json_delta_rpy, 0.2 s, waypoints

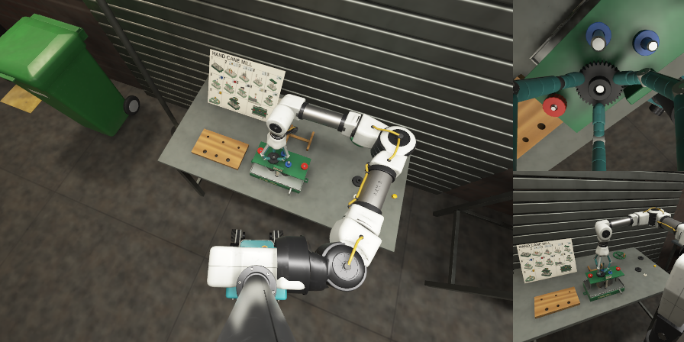R 481 -70 191, 0 0 -100, -100 3 0, 38, tips 0 -25 199, 22 13 200, -22 13 199. Base. Camera 35 -6 1149, 36 1 -93, 3 -100 0

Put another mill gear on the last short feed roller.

{"arm": {"position": {"x": -0.4, "y": 0.8, "z": 37.4}, "grip": 0.23, "thumb": {"thumb_x": 0.0, "thumb_y": -1.0, "thumb_z": 0.0}, "index": {"index_x": 1.0, "index_y": 0.0, "index_z": 0.0}, "middle": {"middle_x": -1.0, "middle_y": 0.0, "middle_z": 0.0}}, "base": {"forward": 0.0, "left": -0.2, "turn_left": 0.0}}
